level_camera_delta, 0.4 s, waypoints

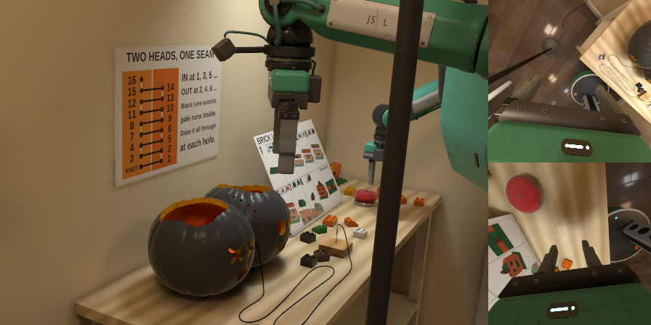R 448 469 1748, 1 100 1, 83 0 -57, 49. L 63 181 802, 0 100 0, -1 0 100, 110. Base. Camera 1345, 1 24 97, 100 -5 0

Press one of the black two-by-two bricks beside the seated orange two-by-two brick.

R496501496500495500500 L500501500 B500500500
